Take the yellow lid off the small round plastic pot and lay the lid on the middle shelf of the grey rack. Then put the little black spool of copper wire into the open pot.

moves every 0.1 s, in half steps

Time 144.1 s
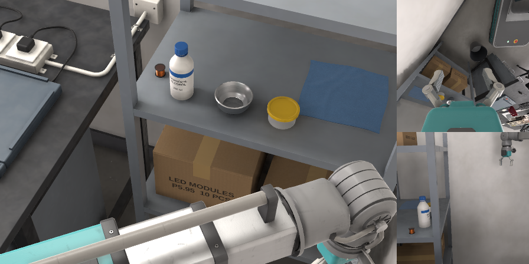C549 R550698356500600500410500457070e527649348

hold
R500500510500496498500
R499500524502488496500
R500500548504476492500
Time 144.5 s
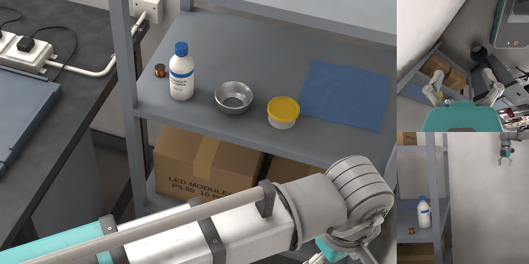C549 R550698359502600501413502451070e526649349

R499498574505462486500
R498498594505452482500
R494496604503448480500
R492494606503448478500
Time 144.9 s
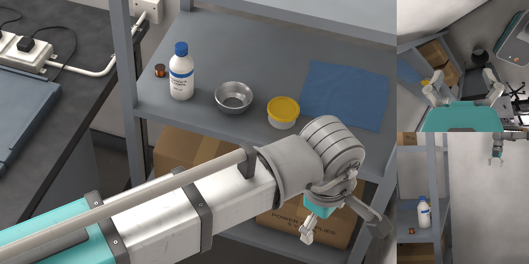C549 R549698377512599505433512427070e522649363

R488494604503448478500
R484492601503448478500
R480490601501450478500
R476490603501450478500
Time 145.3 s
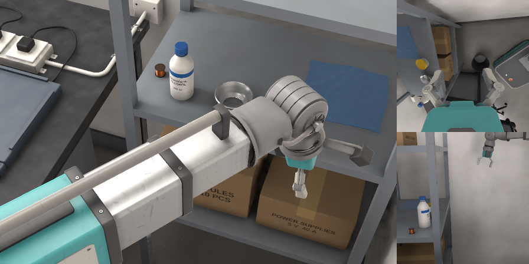C549 R545696403526595514474522406070e514649379

R472488601501450476500
R470488597499450476500
R466486597497452476500
R462486599497452474500
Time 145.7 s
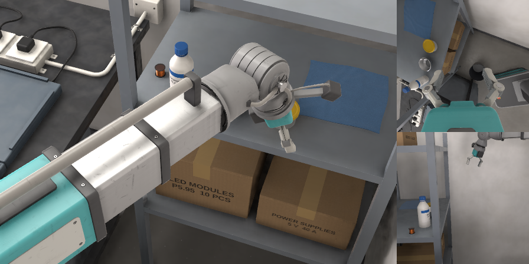C549 R540694422535591523509521403070e504649394

R458484594497454474500
R454482592497454474500
R452482590497456472500
R450482586495458472500
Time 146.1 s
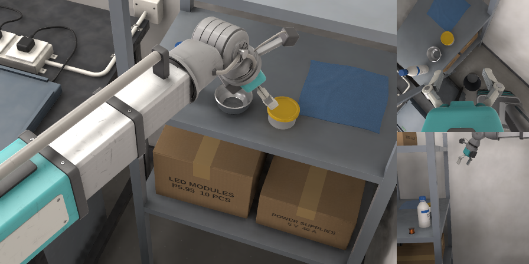C549 R529690445544583535549511413070e493649407

R451482582495460474500
R459484564497468478500
R472490543499480486500
R485494521500488492500
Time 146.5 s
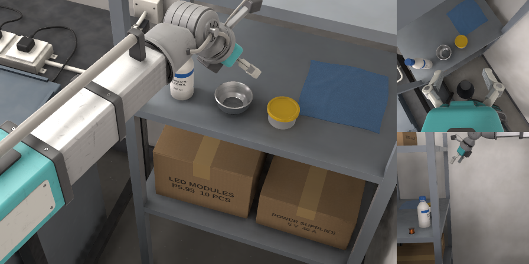C549 R521687456547578542566501425070e484649416

hold
hold
R500500500
R500502500
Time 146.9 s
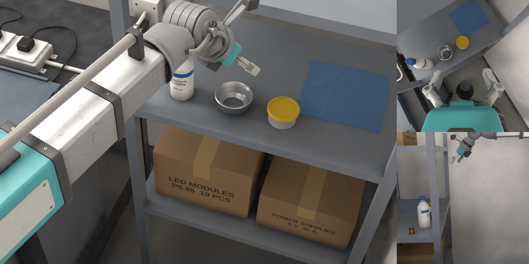C549 R521687457547577543568500426070e483649416

R500508500e500508500
R500518500e500518502
R500528500e500526502
R500536500e500534502
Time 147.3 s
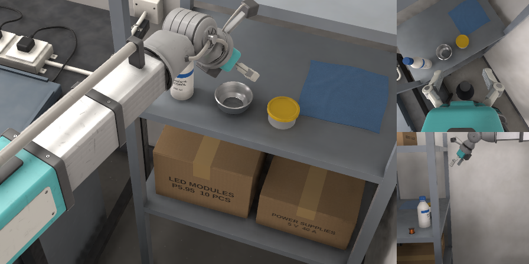C549 R521692457547577543567500426070e483653416

R500542500e500540502
R500550500e502544502
R500556500e504544504
R500558500e504544504
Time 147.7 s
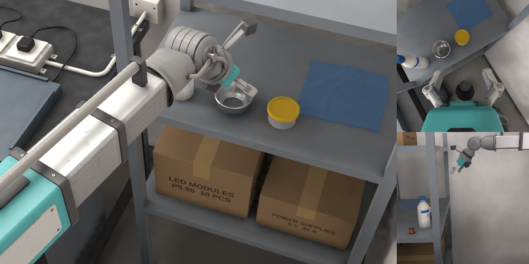C549 R520700457547578543567500426070e484663417

R500554500e502544502
R500552500e500544502
R500552500e500544502
R500552500e500542502
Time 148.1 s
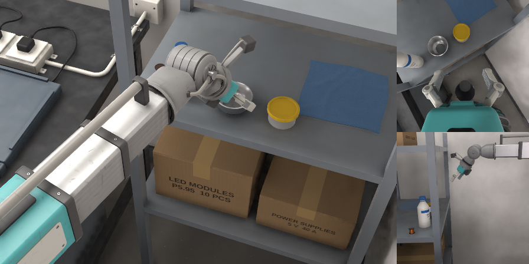C549 R520711457546578542567500426070e484673417

R500552500e500544500
R500552500e500544500
R500552500e500544500
R500552500e500544500
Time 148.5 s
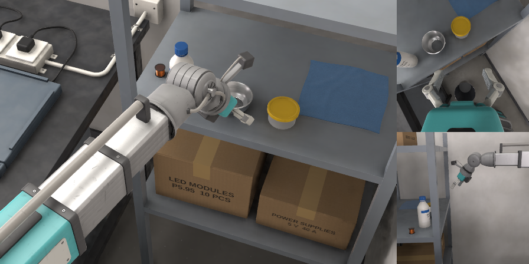C549 R521722457546578542567500426070e484683417

R500554500e502544502
R500554500e502544502
R500552500e500544502
R500552500e500544500
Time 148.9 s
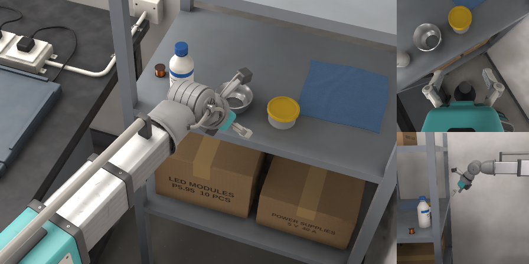C549 R521732457546578542567500426070e484693417

R500552500e500544502
R500554500e500544502
R500552500e500544502
R500552500e500544500
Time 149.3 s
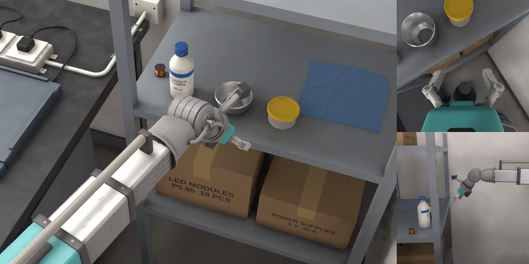C549 R521742457546578542567500426070e484703417

R500552500e500544500
R500552500e500544502
R500550500e500544500
R500544500e498544498
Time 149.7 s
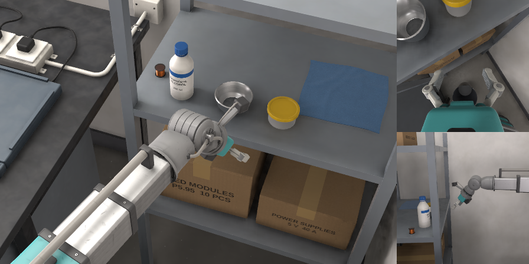C549 R521752458547578543567500426070e484713417

R500534500e496538498
R500524498e498526498
R500512498
R500502500
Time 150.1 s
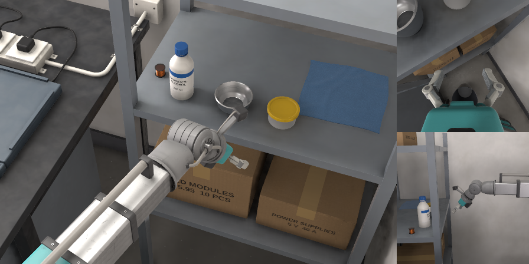C549 R521756457547577543567500426070e483719416

hold
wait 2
R508494508502500498500
R517488519506498494500
R533478535513496487500
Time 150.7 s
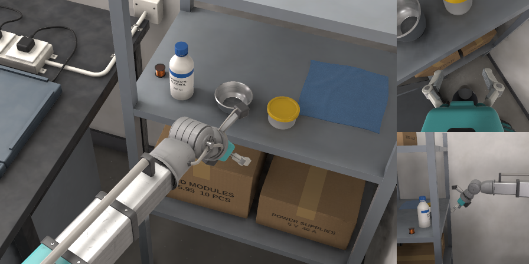C549 R522755459549575545568500427070e484718418

R546468548519496481500
R556460556523496477500
R558454558525494475500
R554454556523494475500
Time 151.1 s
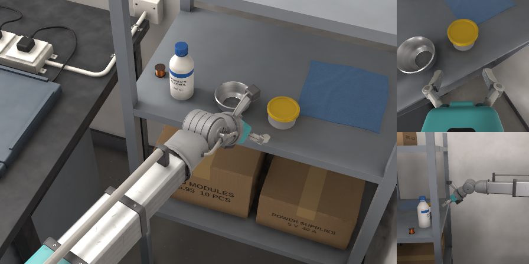C549 R534747471557558558571500429070e491718423

R550456552523494477500
R536464540519496483500
R523476523510498490500
R510486510
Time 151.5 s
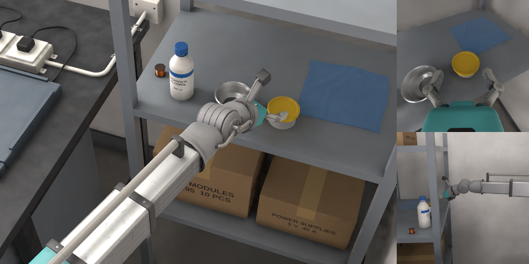C549 R542740480562543566573500431070e497719428

R502494502502500498500
R500498500
R500500500
hold
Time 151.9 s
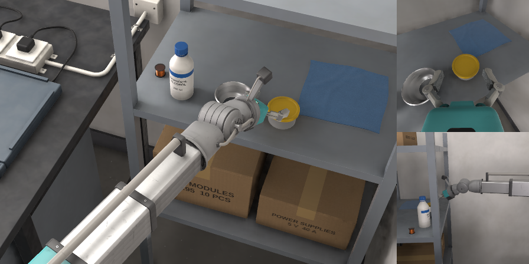C549 R542739480562542566573500431070e497718428

R500510500e500512498
R500526500e500528498
R500542500e502538500
R500550500e502544500
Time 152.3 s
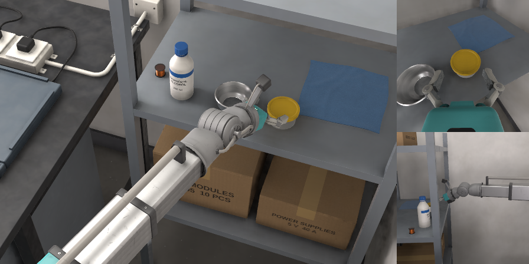C549 R542744480562542566573500431070e497723428

R500552500e502544500
R500544500e500544500
R500528500e500532498
hold
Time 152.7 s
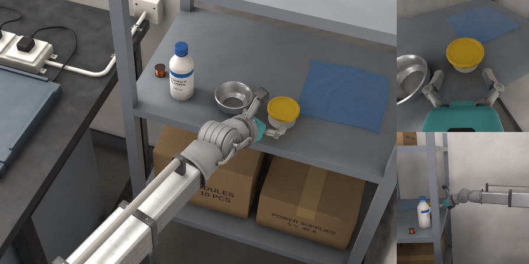C549 R543753480562542566573500431070e497733428

hold
hold
hold
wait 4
R506506504498500502500
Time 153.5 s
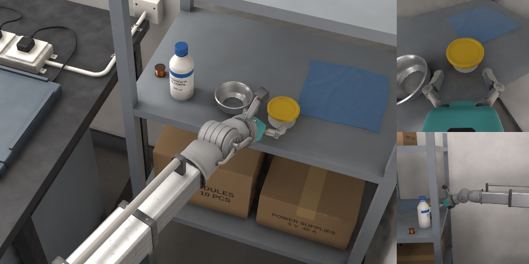C549 R543753480562542566573500431070e497733428

R514512511494500506500
R523516515492500508500
R529516519492500508500
R527512521494500506500
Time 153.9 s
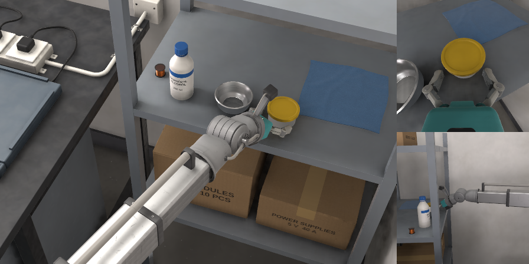C549 R547756483560548564573500431070e503733433

R523506521
R517502517
R515498517
R511492512504500496500
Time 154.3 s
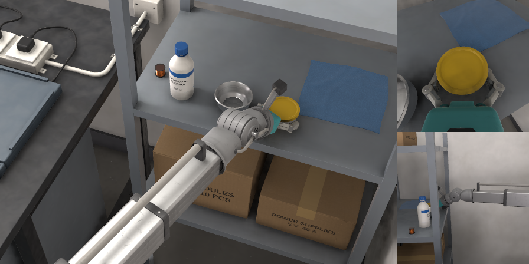C549 R551757487559550563573500432070e507733437

R508488508506500494500
R504488504506500494500
R502490502504500496500
hold
